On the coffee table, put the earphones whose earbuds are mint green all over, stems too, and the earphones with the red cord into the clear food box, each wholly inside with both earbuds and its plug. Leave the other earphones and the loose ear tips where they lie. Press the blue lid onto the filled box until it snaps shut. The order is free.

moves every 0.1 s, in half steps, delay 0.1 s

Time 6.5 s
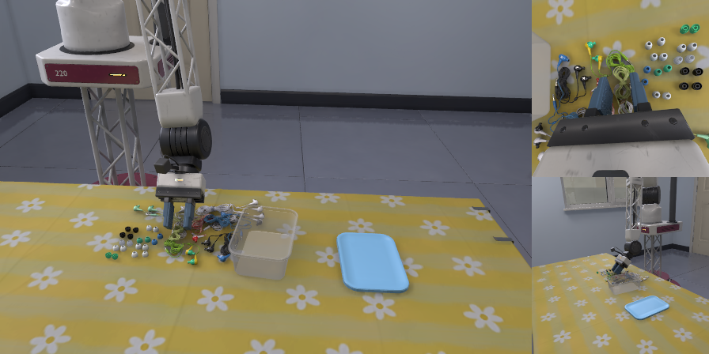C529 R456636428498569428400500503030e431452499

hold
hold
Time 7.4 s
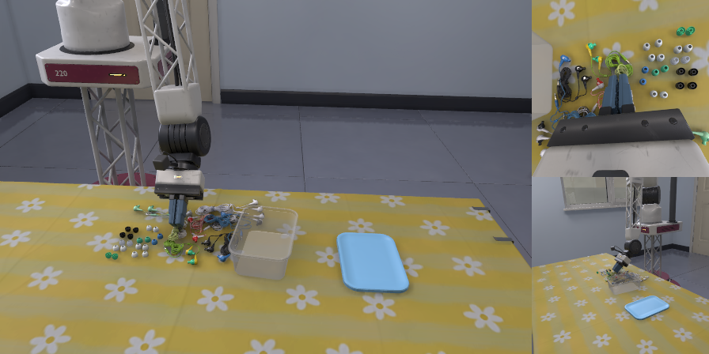C529 R455633428498569428400500503002e430450500

R486436511
R484432512
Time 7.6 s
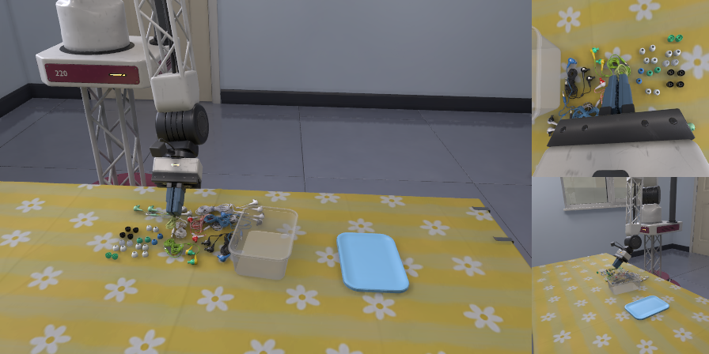C529 R454626430498569428400500503002e428444503

R485432514
R489428513
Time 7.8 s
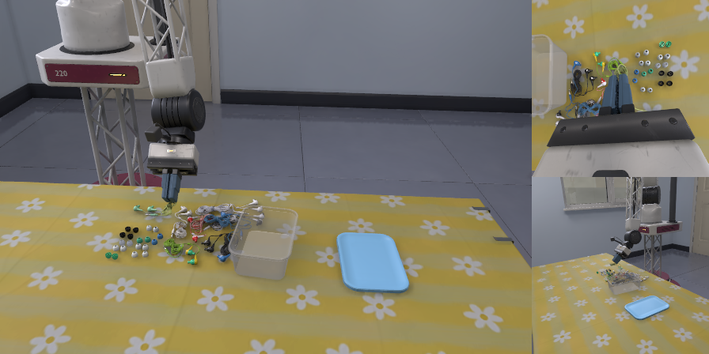C529 R452619431498569428400500503002e425438506

R490424510
R495422507
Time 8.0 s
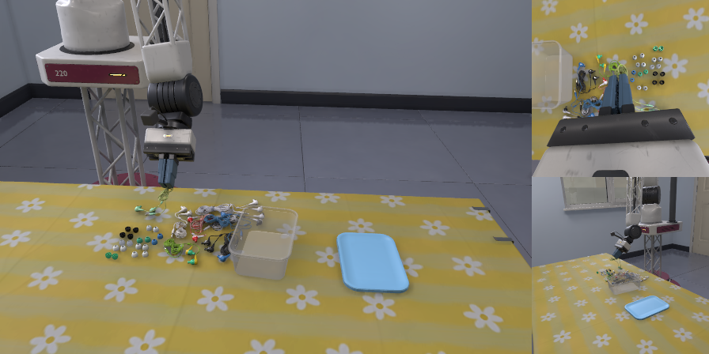C529 R451611433498569428400500503002e422431510

R501416504
R512408499
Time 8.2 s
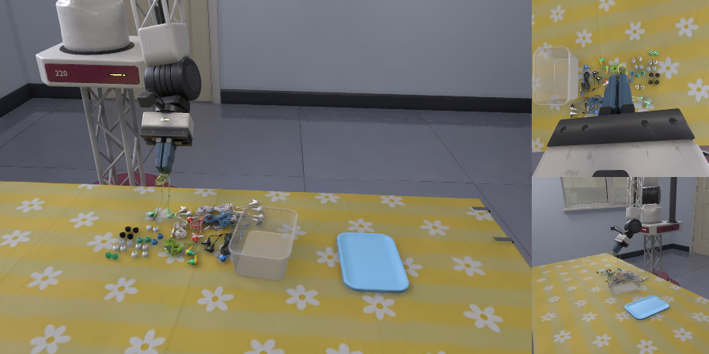C529 R451602433498569428400500503002e419424514

R525404494
R540412487
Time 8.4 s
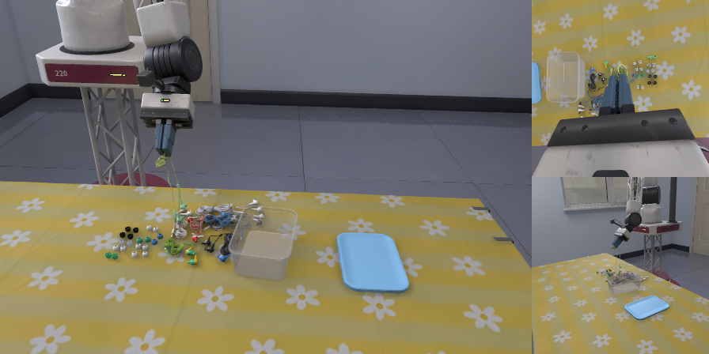C529 R452592433498569428400500503002e416416518

R553428482
R565448477500506500500
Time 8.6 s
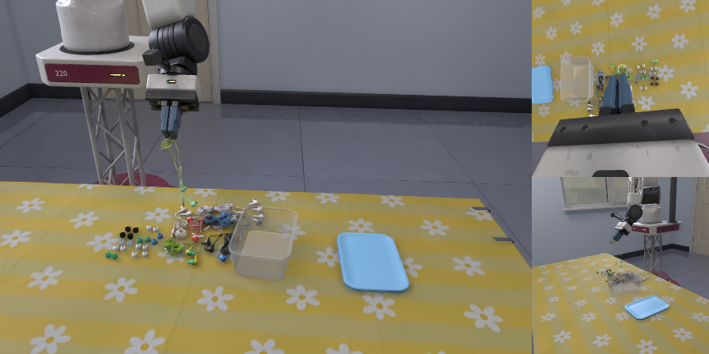C529 R457583432498569428400500503002e415409522

R570468474498512500500
R579484470496514501500
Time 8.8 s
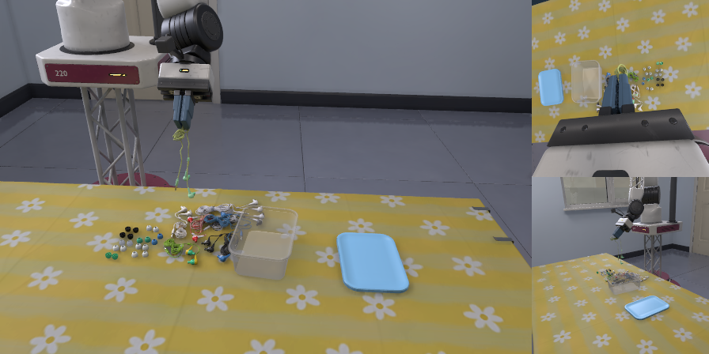C529 R464578429496569428400500506002e418405522

R587494466496514501500
R589498466496512501500
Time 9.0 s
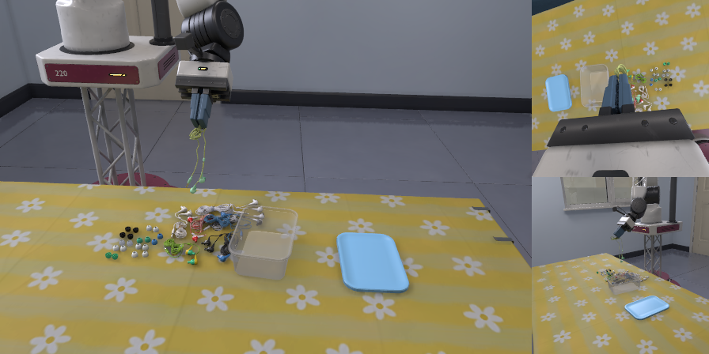C529 R473577426491568427401500512002e424406519

R585500469496512501500
R576500473498512500500
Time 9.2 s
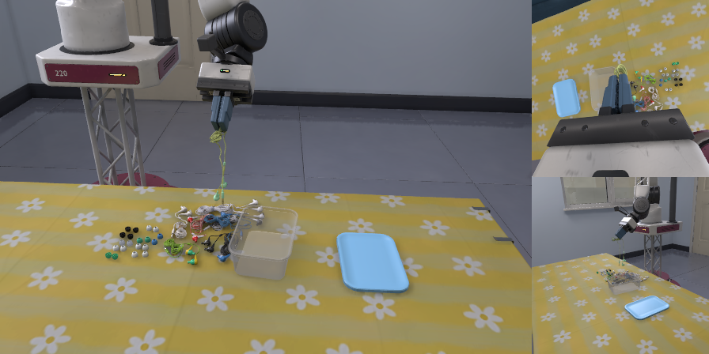C529 R483577423488567427401500516002e431408516

R567500477498510500500
R553498480498506498500
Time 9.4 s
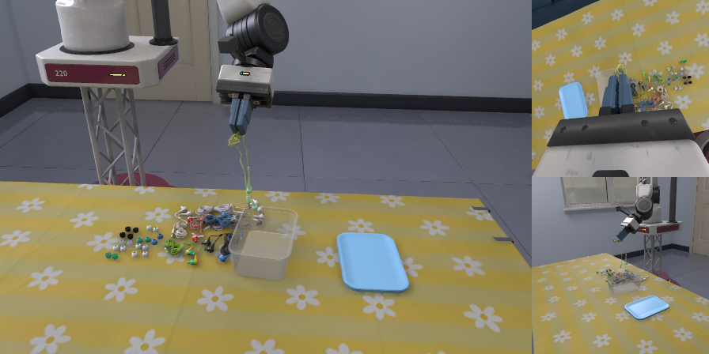C529 R491577420484566427402500521002e438410513

R540500485498506498500
R526498488
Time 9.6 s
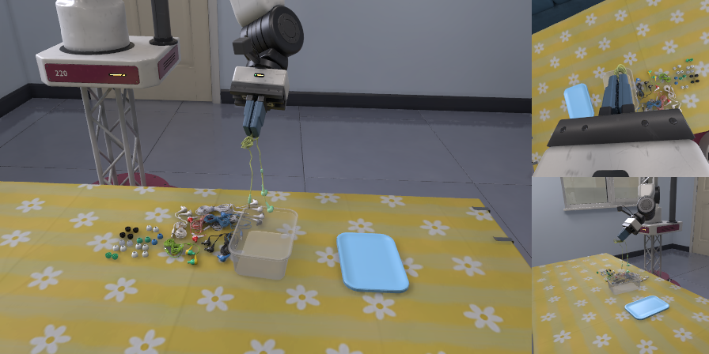C529 R496576418483566427403500523002e442412512

R515502495
R508500498500500500500
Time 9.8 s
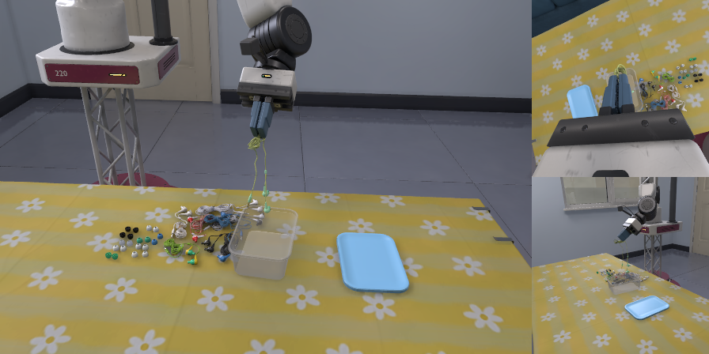C529 R498576417482566427403501524002e444413511

hold
hold
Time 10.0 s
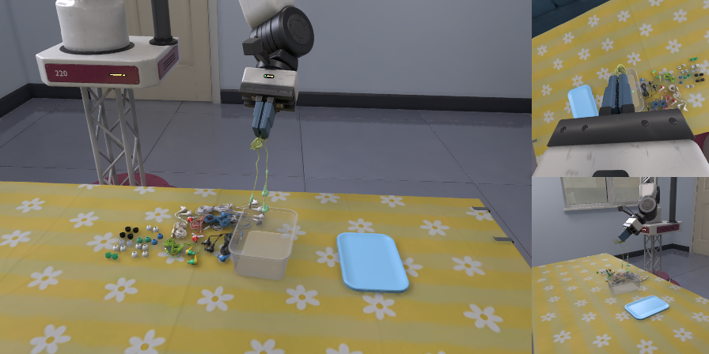C529 R499576417482566427403500524002e445413511

hold
hold
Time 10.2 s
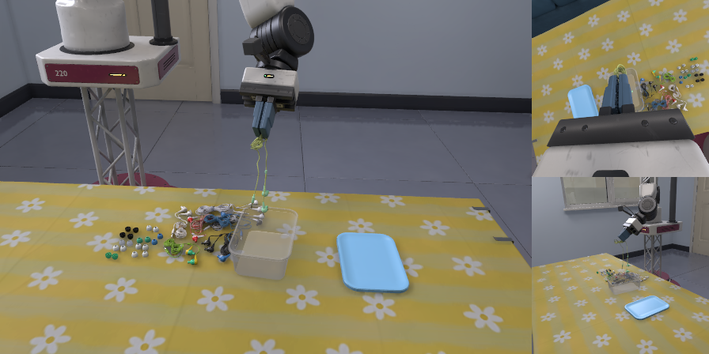C529 R499577417482566427403500524002e445413511

hold
R501530504502500500500
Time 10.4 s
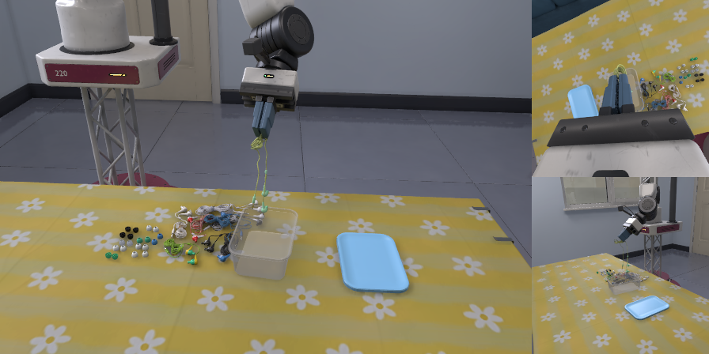C529 R499577417482566427403500524002e445413511

R500560510
R499574513504500499500
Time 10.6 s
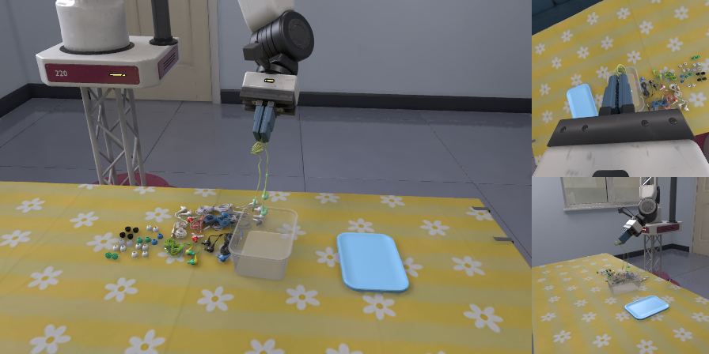C529 R499581418482566427403500524002e445414510

R501570512504500499500
R500570510504500499500e529542475
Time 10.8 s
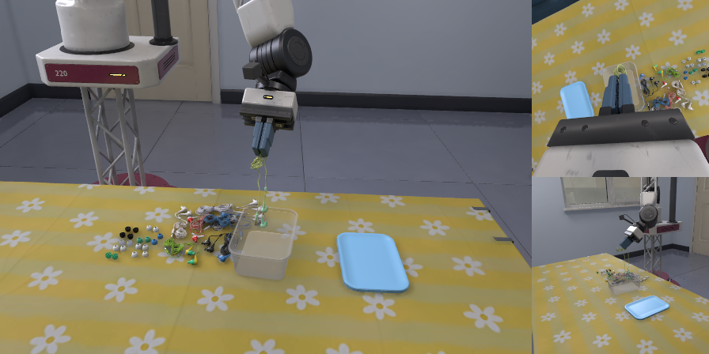C529 R499589419482567428403500525002e448419508

R498572509504500499500
R496574501506500499500
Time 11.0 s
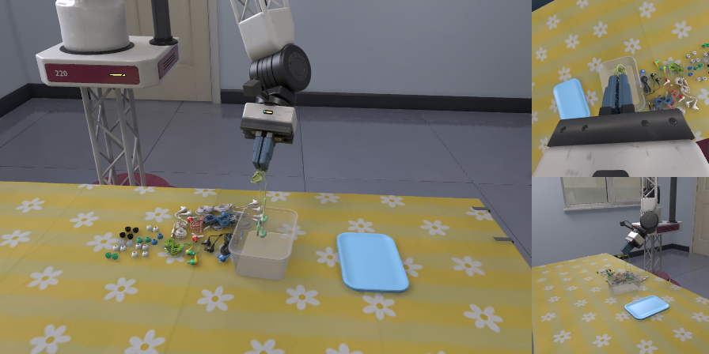C529 R499596420482568429403500525002e451424506

R494574493508500498500
R495568485505500497500
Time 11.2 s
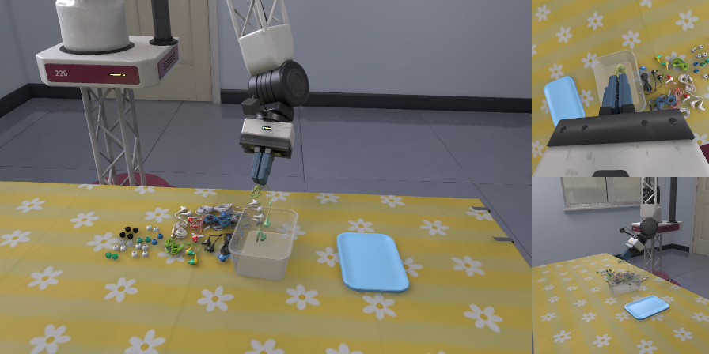C529 R498605420482570431403500525002e454429503

R493564477505500497500
R493560471
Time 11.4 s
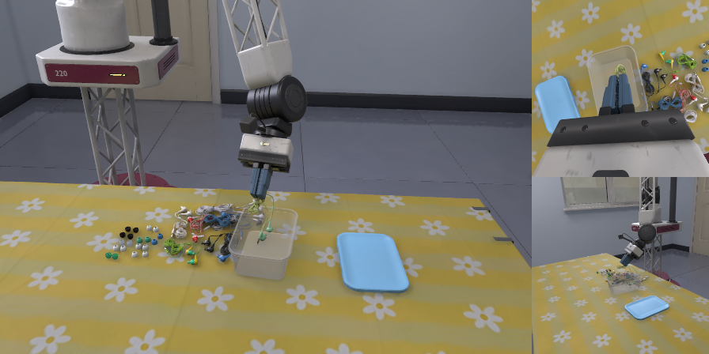C529 R498612418483572432403500525002e456434500

R493560469504498499500
R495560470506498499500
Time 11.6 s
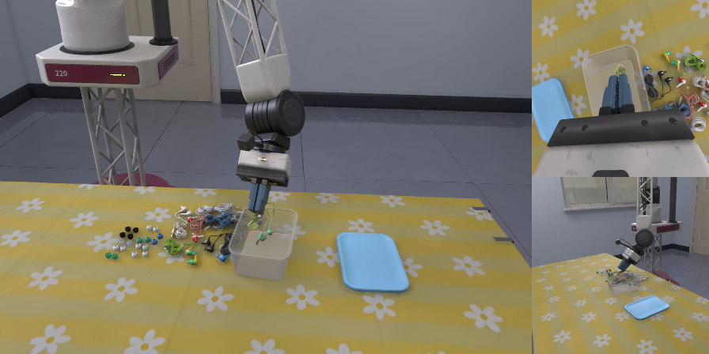C529 R497618415483573433403500525002e457440496

R496556474506500499500
R498552482506500499500
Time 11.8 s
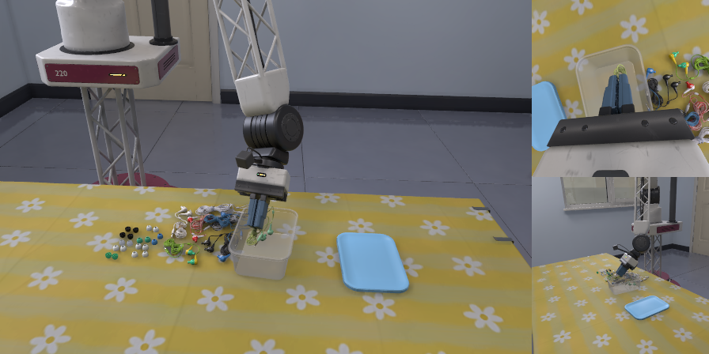C529 R497625411484574435403500524002e458445492

R499546488505500497522
R501528494
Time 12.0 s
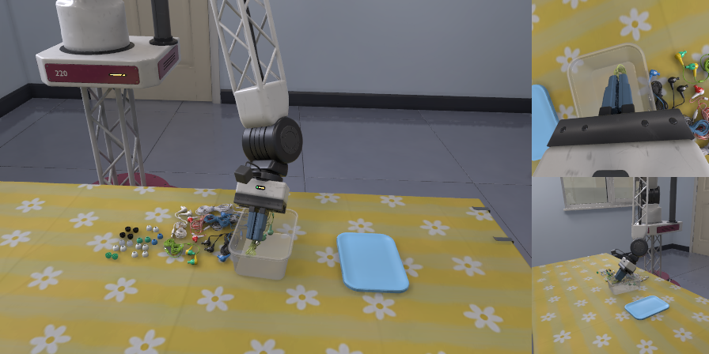C529 R497630410484576437403500525002e459449489

R500510498502500500500
hold
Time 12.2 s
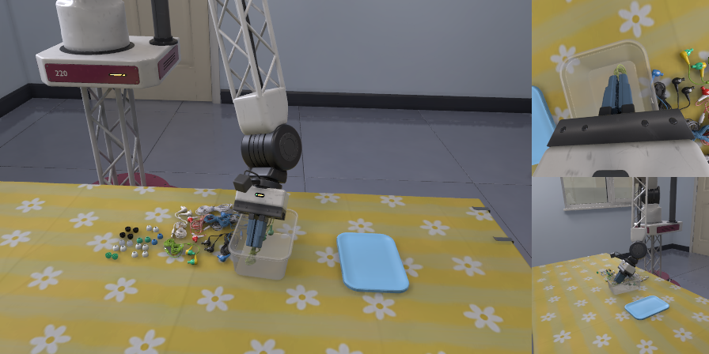C529 R497633409484577438403500525007e459452487

R500500500
hold
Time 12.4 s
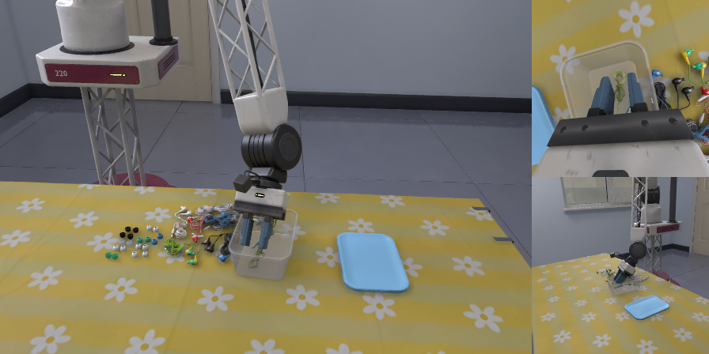C529 R497633409484577438403500525024e459452487

hold
hold
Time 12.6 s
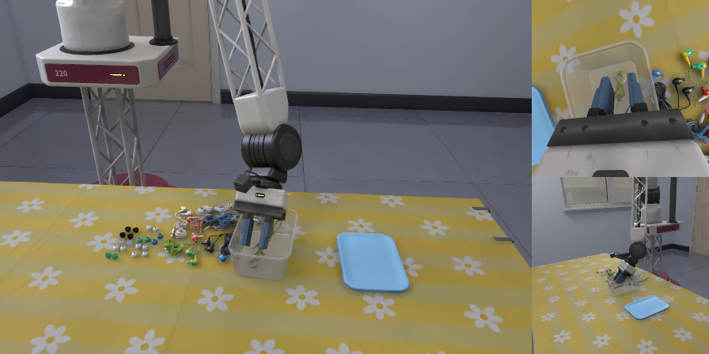C529 R497633409484577438403500525024e459452487

R500488502
R501474504
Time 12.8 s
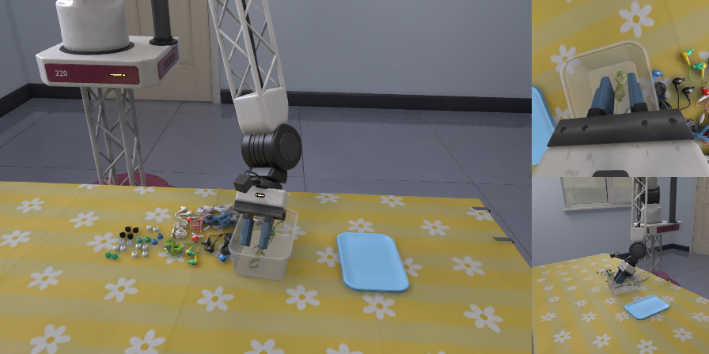C529 R497632409484577438403500525024e459451487

R503450505
R502434510
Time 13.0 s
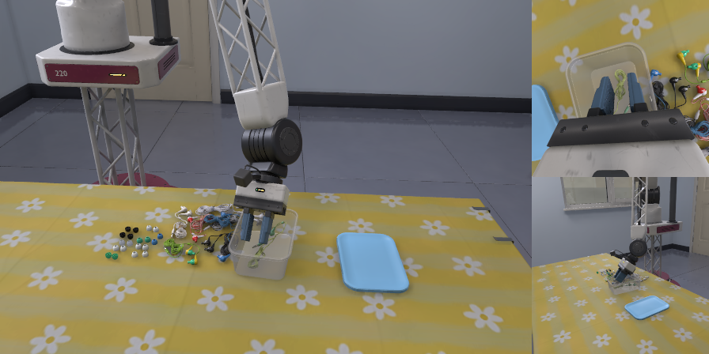C529 R497627410484577438403500525024e458447489

R497428515
R487434523500500500521
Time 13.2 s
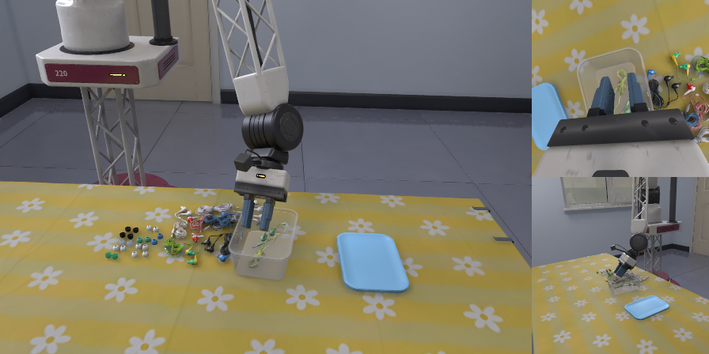C529 R497621411485577438403500524024e457444490

R468452540496502501500
R451470554493502504500
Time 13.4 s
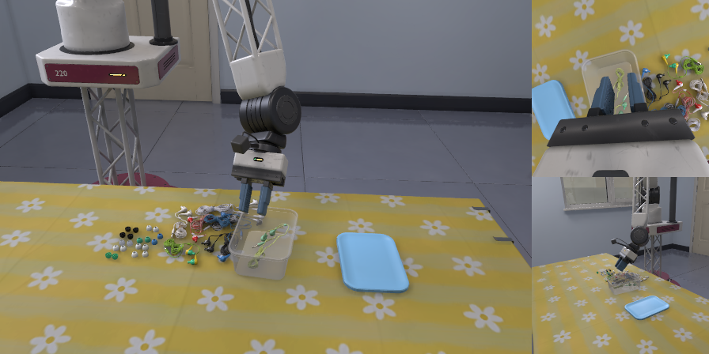C529 R495614414485576437403501525024e454437493

R436484563491502504500
R429492567490504502500
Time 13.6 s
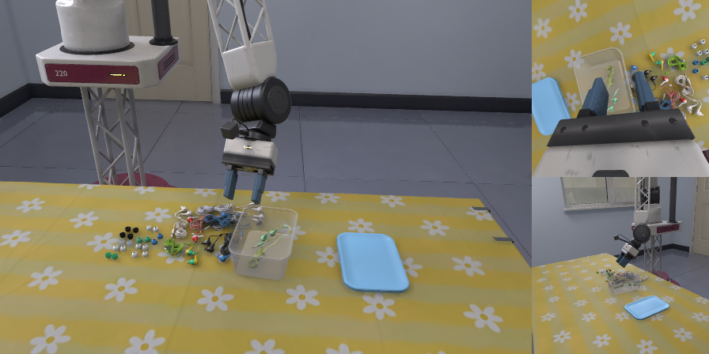C529 R489612420483574435403500525045e451433498

R427502570492504502500
R433510566493502504500
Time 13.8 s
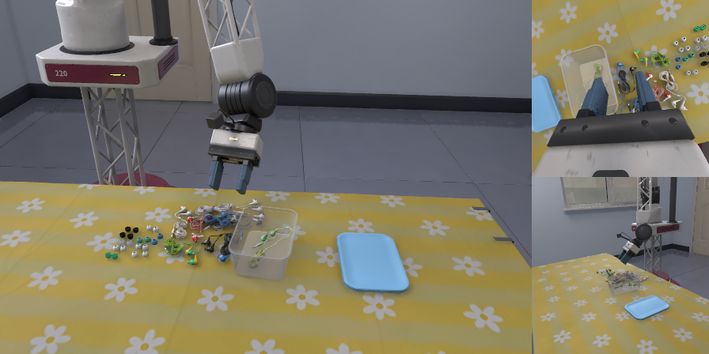C529 R481611428482572433404501527045e448431502

R438526563
R446538559
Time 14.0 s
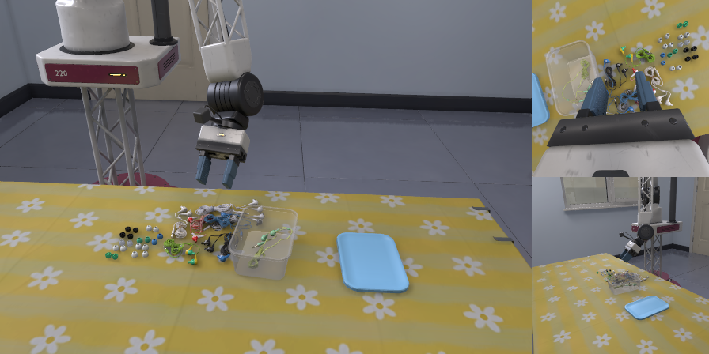C529 R474613435481570431404500527045e445431506

R463534543
R477524526
